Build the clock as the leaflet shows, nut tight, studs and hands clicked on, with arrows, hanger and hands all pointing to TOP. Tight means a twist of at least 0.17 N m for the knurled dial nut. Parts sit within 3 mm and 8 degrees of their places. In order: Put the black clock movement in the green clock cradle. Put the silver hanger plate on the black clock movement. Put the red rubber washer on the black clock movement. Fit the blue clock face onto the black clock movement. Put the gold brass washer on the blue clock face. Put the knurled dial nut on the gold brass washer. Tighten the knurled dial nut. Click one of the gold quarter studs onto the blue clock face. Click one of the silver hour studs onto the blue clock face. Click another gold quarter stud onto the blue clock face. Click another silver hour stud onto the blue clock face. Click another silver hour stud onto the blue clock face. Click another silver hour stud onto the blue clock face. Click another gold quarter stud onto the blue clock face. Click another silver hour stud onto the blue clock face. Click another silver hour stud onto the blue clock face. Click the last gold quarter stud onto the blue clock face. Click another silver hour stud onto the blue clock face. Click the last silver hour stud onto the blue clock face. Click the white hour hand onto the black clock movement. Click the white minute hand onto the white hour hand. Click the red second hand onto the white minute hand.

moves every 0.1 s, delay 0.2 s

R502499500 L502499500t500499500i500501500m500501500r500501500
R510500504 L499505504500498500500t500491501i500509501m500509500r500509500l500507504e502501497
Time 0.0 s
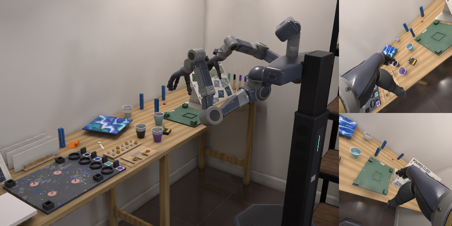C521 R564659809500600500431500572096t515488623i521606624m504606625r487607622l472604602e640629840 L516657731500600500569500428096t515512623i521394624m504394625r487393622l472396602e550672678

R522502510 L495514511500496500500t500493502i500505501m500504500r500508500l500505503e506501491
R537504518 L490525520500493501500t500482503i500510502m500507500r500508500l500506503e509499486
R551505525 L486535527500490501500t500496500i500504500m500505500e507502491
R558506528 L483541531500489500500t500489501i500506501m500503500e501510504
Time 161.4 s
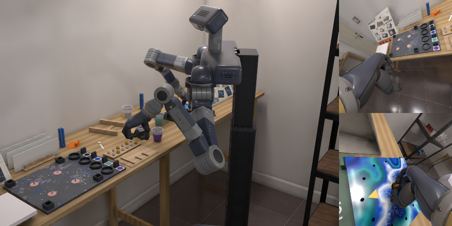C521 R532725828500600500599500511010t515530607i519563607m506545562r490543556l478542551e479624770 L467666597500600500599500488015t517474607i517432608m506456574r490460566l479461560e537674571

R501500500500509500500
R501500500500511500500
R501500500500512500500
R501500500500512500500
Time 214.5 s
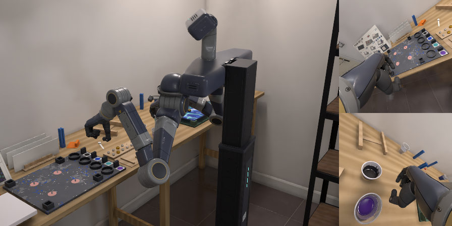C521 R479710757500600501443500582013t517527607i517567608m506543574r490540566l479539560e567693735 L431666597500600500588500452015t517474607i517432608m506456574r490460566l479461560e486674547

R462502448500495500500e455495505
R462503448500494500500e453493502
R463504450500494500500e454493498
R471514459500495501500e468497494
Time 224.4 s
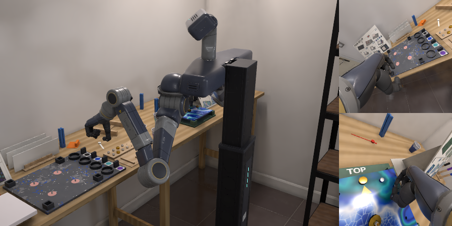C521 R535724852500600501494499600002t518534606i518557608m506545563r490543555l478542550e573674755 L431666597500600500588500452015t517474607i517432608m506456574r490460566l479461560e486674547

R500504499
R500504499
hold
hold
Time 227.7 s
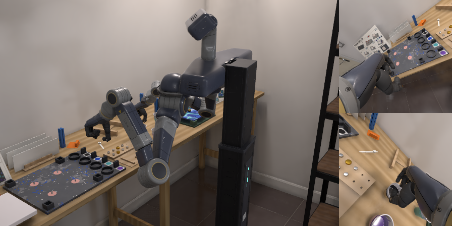C521 R455708742501600500409501541013t517527607i517567608m506543574r490541566l479539560e550686746 L431666597500600500588500452015t517474607i517432608m506456574r490460566l479461560e486674547

R469513456500487501500e468495494
R479526469499488500500
R489535484499490501500
R497532494500494501500
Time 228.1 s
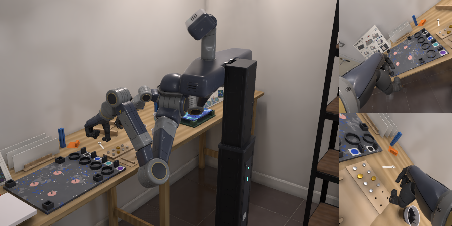C521 R439711721501600501402500521013t517527607i517567608m506543574r490541566l479539560e534683745 L431666597500600500588500452015t517474607i517432608m506456574r490460566l479461560e486674547

R501524500500497501500
R502513501
hold
hold
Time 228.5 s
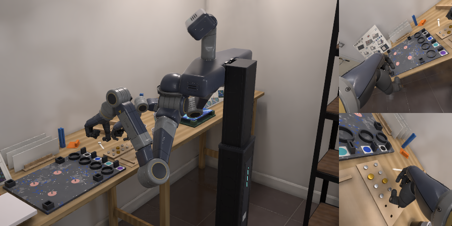C521 R436724716501600501401500511013t517527607i517567608m506543574r490541566l479539560e534686742 L431666597500600500588500452015t517474607i517432608m506456574r490460566l479461560e486674547

hold
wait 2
R502499502
hold
hold
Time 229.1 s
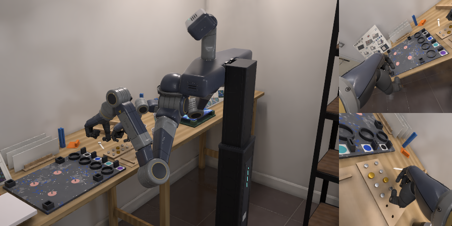C521 R436725716500600501401500511013t517527607i517567608m506543574r490541566l479539560e535686741 L431666597500600500588500452015t517474607i517432608m506456574r490460566l479461560e486674547

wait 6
R503507498
R505514497499499500500
R504514498e504503499
R502510500
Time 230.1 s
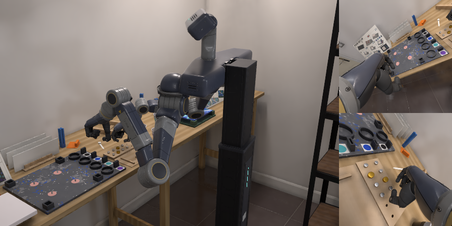C521 R436726716500600500401500511013t517527607i517567608m506543574r490541566l479539560e536687741 L431666597500600500588500452015t517474607i517432608m506456574r490460566l479461560e486674547

R501506500
hold
hold
R502499500
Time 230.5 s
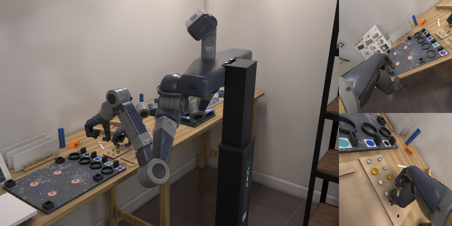C521 R437731716500600500401500510013t517527607i517567608m506543574r490541566l479539560e537688740 L431666597500600500588500452015t517474607i517432608m506456574r490460566l479461560e486674547

Rt500504500i500495500
Rt501505500i501495500
Ri501494500
Rt500502500i501494500
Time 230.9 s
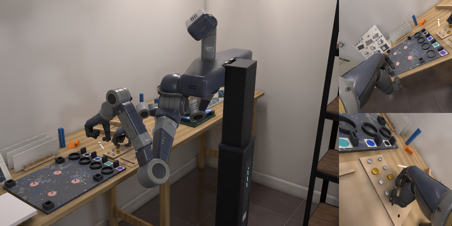C521 R437731716500600500401500510010t517529607i517564608m506543574r490541566l479539560e537688740 L431666597500600500588500452015t517474607i517432608m506456574r490460566l479461560e486674547

Ri501494500
Rt500502500i501494500
Rt500503499i500499499
Rt500500499i500498499
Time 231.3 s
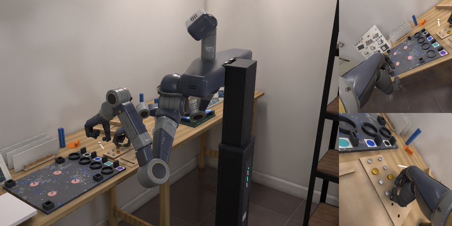C521 R437731716500600500401500510004t517532607i519558609m506543574r490541566l479539560e537688740 L431666597500600500588500452015t517474607i517432608m506456574r490460566l479461560e486674547

Rt500501498i500496497m500500499r500500499l500500499
Rt500504498i501493497m500500497r500500497l500500497
R501499500t500506497i501493496l501500497
R501496500m500500497r500500497
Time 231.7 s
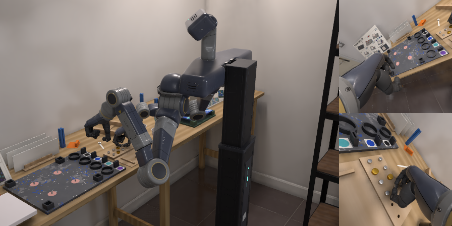C521 R437731716500600500401500510003t517533606i518557608m506543573r490541565l479539559e537688740 L431666597500600500588500452015t517474607i517432608m506456574r490460566l479461560e486674547

R501492500i502492496m500500497r500500497l501501497
R501481501t501505498m500500497
R503470503500501500500t500504498i501493496m500500497r500500497l500500498
R512461513500502500500t500503499i500494497m500500497r500500497l500500498
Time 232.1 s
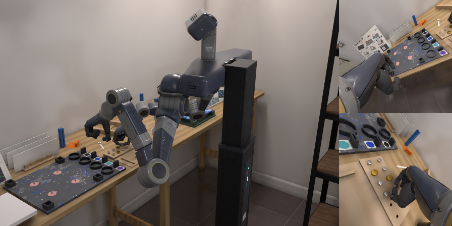C521 R437730716500600500401500510002t518534606i518557608m506544570r490540562l480539556e537688740 L431666597500600500588500452015t517474607i517432608m506456574r490460566l479461560e486674547

R524459524500503500500m500500497l500500498e515492515
R534471536500504500500t500504498i501493496m500500497r499501498l500501498e530496513
R542487543500504500500t500505498r499501498e543503506
R546495546500503500500t500505497m500501498l500501499e548505500
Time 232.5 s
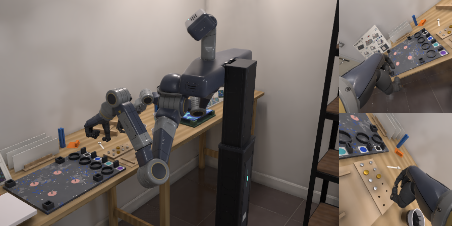C521 R444713723499600500401499513002t518534606i518557609m506544565r491540558l479540553e539685745 L431666597500600500588500452015t517474607i517432608m506456574r490460566l479461560e486674547

R546497547500503499500r500501499l500501499
R545497547500503499500m500501499
R545497547500503499500i501492495r500502499l500501499
R545497547500504499500e537497492
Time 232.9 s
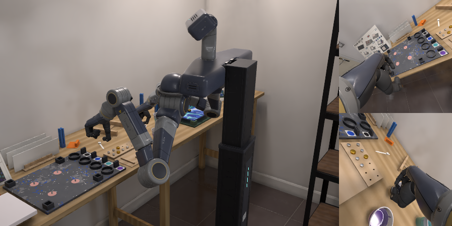C521 R463710743500600500402500519002t518534606i518557609m506545563r490542557l478541552e560687745 L431666597500600500588500452015t517474607i517432608m506456574r490460566l479461560e486674547

R545497546500504500500e534494493
R545497547500503500500t500503498i501494496
R545497547500503499500t500501499i501495497m500500501r500500501l500500501
R544497546500504499500m500500502r500499502l501499502
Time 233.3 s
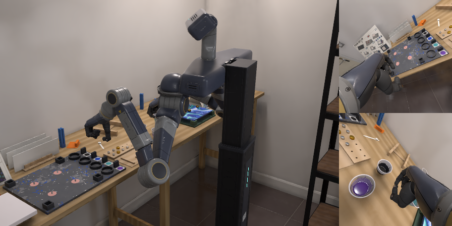C521 R483709764499600500403499524002t518534606i518557609m506545563r490543556l478542551e577686741 L431666597500600500588500452015t517474607i517432608m506456574r490460566l479461560e486674547

R544497546500504500500m500499503e520490499
R545497546500503500500r500499502l501499502e519488501
R545497546500503500500e515487503
R544497545500504499500m500500501e512487505
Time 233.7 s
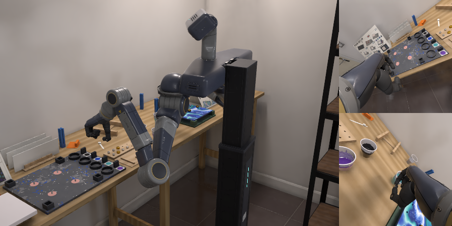C521 R503708785500600500404500529002t518534606i518557609m506544565r490542558l479541553e587683739 L431666597500600500588500452015t517474607i517432608m506456574r490460566l479461560e486674547

R544497545500504499500t499502499i501494497e509486508
R544497546500503500500t499503499i501493496m500501499r500501499l500501499e507485510
R545496546501503500500m500501498r500501498l500501498e505483513
R545496546501504500500t500504498i502492495m500501498e503482515
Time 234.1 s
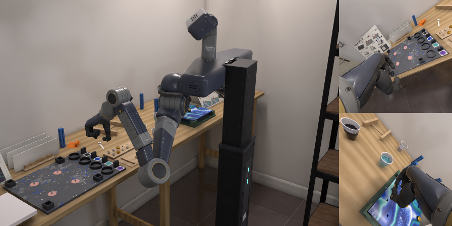C521 R522707806500600499406500534002t518534606i518557609m506544566r490542559l479541554e593677741 L431666597500600500588500452015t517474607i517432608m506456574r490460566l479461560e486674547

R544497545500504500500t501505498m500500498r500501498e500480517
R543502544500503500500l500500499e495479519
R541509542501503500500m500500499e491481519
R530522530501503500500e489490514
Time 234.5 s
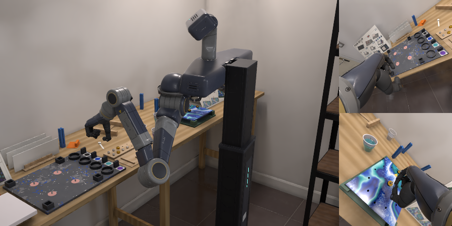C521 R542706826500600499408500539002t518534606i519556609m506545563r490543557l478542552e594669748 L431666597500600500588500452015t517474607i517432608m506456574r490460566l479461560e486674547

R518532517501503499500
R509531507
R503523501
R501512499500501500500
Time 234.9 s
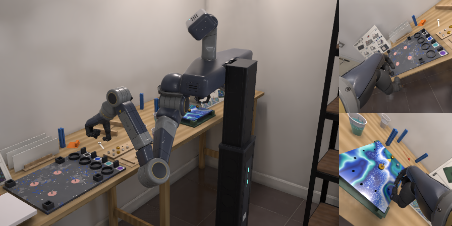C521 R553716838500600500409500543002t518534607i519556609m506545563r490543556l478541551e589664754 L431666597500600500588500452015t517474607i517432608m506456574r490460566l479461560e486674547

R500503499
hold
hold
hold
hold
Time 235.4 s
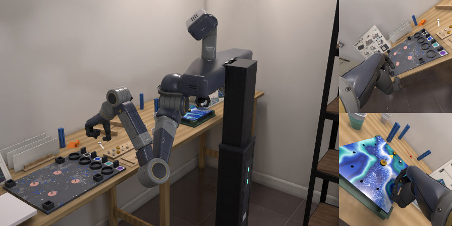C521 R553721838500600500410500543002t518534607i519556609m506545563r490543556l478541551e587666755 L431666597500600500588500452015t517474607i517432608m506456574r490460566l479461560e486674547

R500499498
hold
hold
hold
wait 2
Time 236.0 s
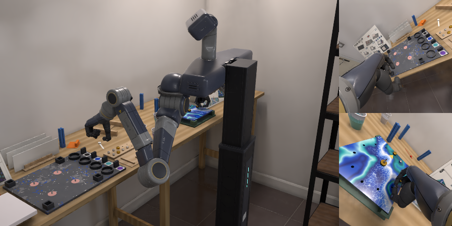C521 R553721838500600500410500543002t518534607i519556609m506545563r490543556l478541551e587666754 L431666597500600500588500452015t517474607i517432608m506456574r490460566l479461560e486674547

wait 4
R500501498
R499503498501501500500
R500504498
R500503499
R501503499
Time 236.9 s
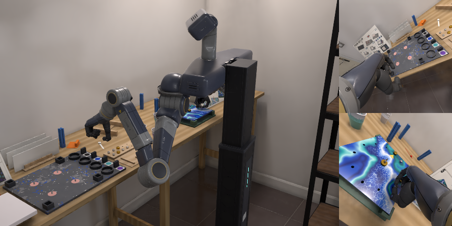C521 R553722838500600500410500544002t518534607i519556609m506545563r490543556l478541551e587667754 L431666597500600500588500452015t517474607i517432608m506456574r490460566l479461560e486674547

R501502499
R501501499
hold
hold
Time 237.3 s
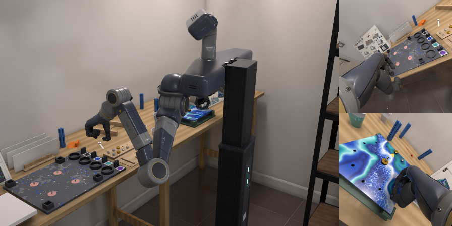C521 R553724838500600500410500544002t518534607i519556609m506545563r490543556l478541551e587667753 L431666597500600500588500452015t517474607i517432608m506456574r490460566l479461560e486674547

R500501499
R500503499
R500503499
R501503499
hold
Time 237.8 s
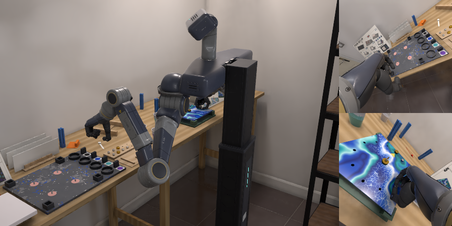C521 R553725838500600500410500544002t518534607i519556609m506545563r490543556l478541551e586667754 L431666597500600500588500452015t517474607i517432608m506456574r490460566l479461560e486674547

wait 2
R500500499t500503499i500496498
R500499499t499500500i500499500
R500498499t500498500i500502500
R500496499t500497500i500503500
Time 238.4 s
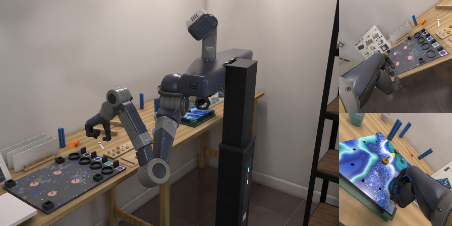C521 R553725838500600500410500544003t518533607i519556608m506545563r490543556l478541551e586668754 L431666597500600500588500452015t517474607i517432608m506456574r490460566l479461560e486674547

R500485499t500496500i500504500
R499472497t500493500i499509500m500499503r500499502l500499501
R491461487t500496499m500500506r500498505l501497503e517495493
R481459475t500499499i499505499m500500506r500499504l501498505
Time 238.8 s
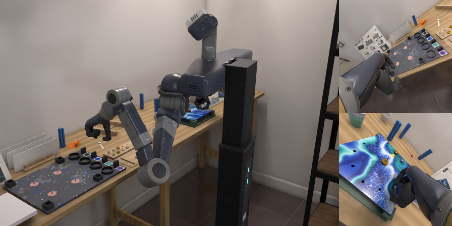C521 R553722838500600500410500544007t518530607i519559609m506545563r490543556l478541551e587667753 L431666597500600500588500452015t517474607i517432608m506456574r490460566l479461560e486674547

R471474463m500500506r500497504
R463491455t500501500m500499505r500498504l500500502
R459499452m500499504l500500502e504521478
R459501452e502519480
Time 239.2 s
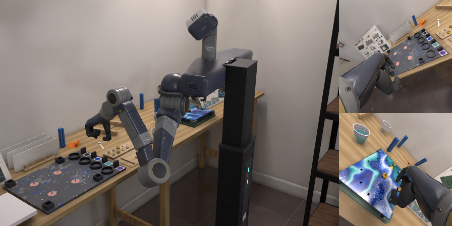C521 R545707828500600501410500544014t518527606i518567608m506544570r490541561l479539555e594669748 L431666597500600500588500452015t517474607i517432608m506456574r490460566l479461560e486674547

R460502452r500500502l500500502e498519482
R460502451m500500501e494518484
R460502451l501500502e492517487
R460502452r500501501e490516489
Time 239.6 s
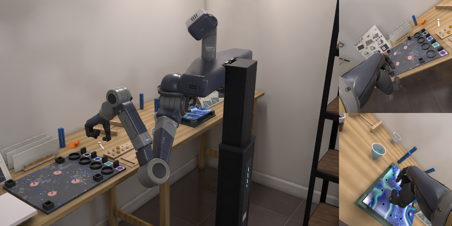C521 R526708807500600501410500544013t517527606i518567608m506543574r490540564l478539558e595678738 L431666597500600500588500452015t517474607i517432608m506456574r490460566l479461560e486674547

R460502452e487514492
R460503452e484513494
R460503452e482513496
R460502452
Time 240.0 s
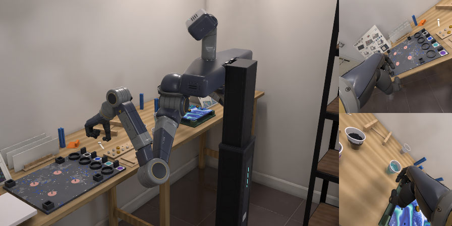C521 R508709785500600501410500544013t517527606i518567608m506543574r491540566l479539559e590685733 L431666597500600500588500452015t517474607i517432608m506456574r490460566l479461560e486674547

R460502452
R460502452
R461502452
R461502452e468505507
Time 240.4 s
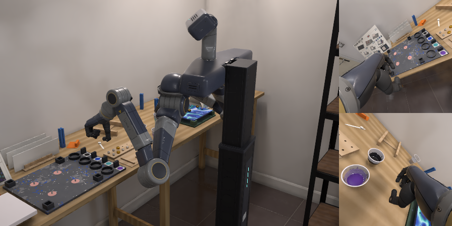C521 R490710764500600501410500544013t517527606i518567608m506543574r491540566l479539559e581691732 L431666597500600500588500452015t517474607i517432608m506456574r490460566l479461560e486674547

R461502453e464502510
R461503453e460501509
R460503452e456499508
R460502452e452496507
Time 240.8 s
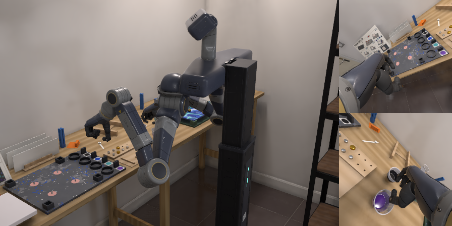C521 R472711743501600501410500544013t517527606i518567608m506543574r491540566l479539559e566693735 L431666597500600500588500452015t517474607i517432608m506456574r490460566l479461560e486674547

R461503452e450493504
R462505454e452492500
R471515464e466496494
R481525476
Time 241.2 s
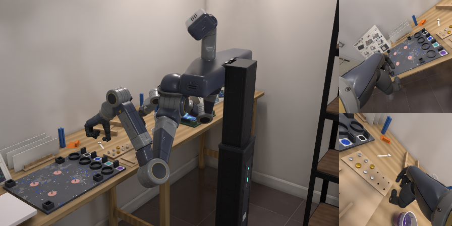C521 R454713722501600501410500544013t517527606i518567608m506543574r491540566l479539559e545691738 L431666597500600500588500452015t517474607i517432608m506456574r490460566l479461560e486674547

R492526488
R499521497
R502512501
hold
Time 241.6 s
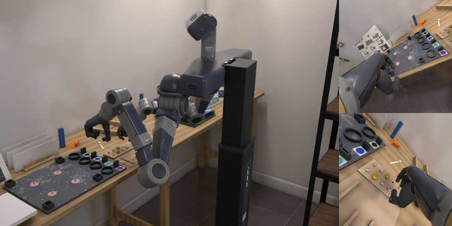C521 R444722710501600501410500544013t517527606i518567608m506543574r491540566l479539559e535691734 L431666597500600500588500452015t517474607i517432608m506456574r490460566l479461560e486674547

R501500500
hold
hold
hold
hold
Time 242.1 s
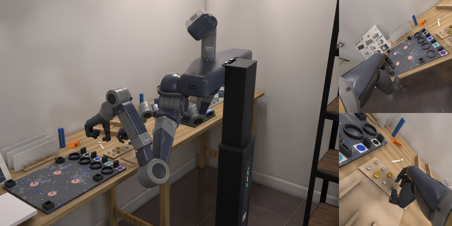C521 R444725710500600500410500544013t517527606i518567608m506543574r491540566l479539559e536692733 L431666597500600500588500452015t517474607i517432608m506456574r490460566l479461560e486674547

R502499501
hold
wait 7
R502508501
R502515501499499501500
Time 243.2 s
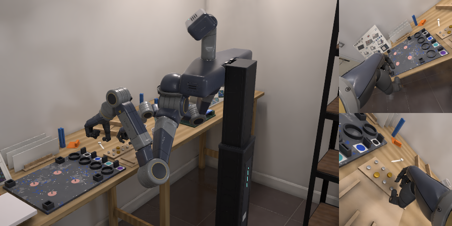C521 R444725710500600500410500544013t517527606i518567608m506543574r491540566l479539559e537692733 L431666597500600500588500452015t517474607i517432608m506456574r490460566l479461560e486674547

R502514500
R502510500
R502506500
hold
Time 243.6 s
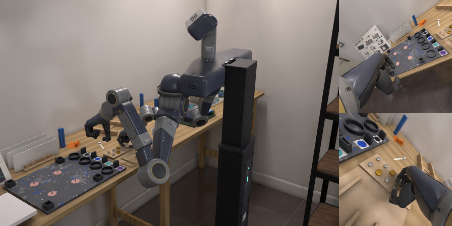C521 R444730711500600500410500543013t517527606i518567608m506543574r491540566l479539559e539694732 L431666597500600500588500452015t517474607i517432608m506456574r490460566l479461560e486674547

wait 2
Rt500505500i500495500
hold
Ri500495500
Rt500502500i500495500
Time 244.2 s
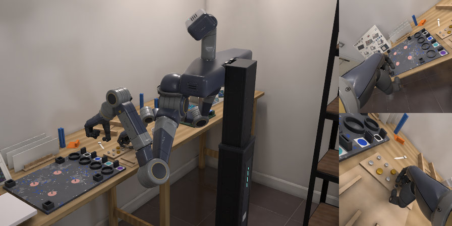C521 R444732710500600500410500543012t517528606i518566608m506543574r491540566l479539559e540694731 L431666597500600500588500452015t517474607i517432608m506456574r490460566l479461560e486674547

Ri501495500
Rt500502500i501495500
Rt500503500i501495500
Rt500500499i500499499
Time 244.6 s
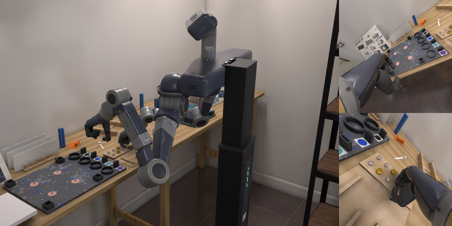C521 R444732710499600500410500543004t517532606i518559608m507543574r491540566l479539559e540694731 L431666597500600500588500452015t517474607i517432608m506456574r490460566l479461560e486674547

Rt500502498i500498498m500500498r500500499l500500499
Rt501505497i501495496m500500497r500500497l500500497
R501498501m500500497
R501495501t500505498i501493497m500500497r499500497l501500497
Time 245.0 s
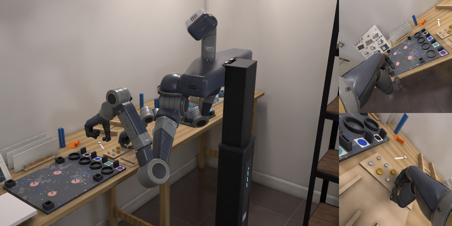C521 R444732710499600500410500543003t517533606i519557608m507543574r491540566l479539559e540694731 L431666597500600500588500452015t517474607i517432608m506456574r490460566l479461560e486674547

R501487500t500505498m500500497r499500497l501501497e494495507
R501475500m500500497r500500497
R505462504m500500497r500500497l500500498
R511451511m500500497r500501497l500500498
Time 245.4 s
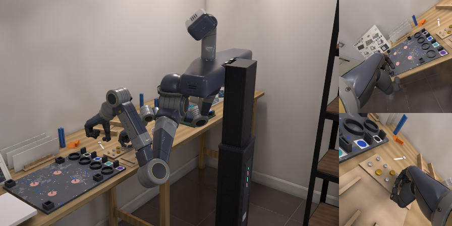C521 R444729711499600500410500543002t518534606i518557608m507543570r490540562l479539555e539694733 L431666597500600500588500452015t517474607i517432608m506456574r490460566l479461560e486674547

R522454522e505491516
R534468535m500500497r500501498l500501498e526497513
R542484544e544505504
R546497547m500501498r500501498l500501499e553509494
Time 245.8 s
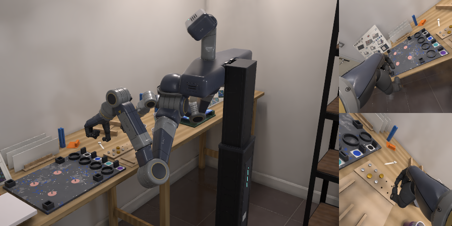C521 R449710715499600500410499543002t518534606i518557608m507543566r490541559l479540553e538690738 L431666597500600500588500452015t517474607i517432608m506456574r490460566l479461560e486674547

R546504547500500499500e554510486
R546505547e550507482
R545505547m500501499r499501499l500501499e545503481
R545505547e540499483
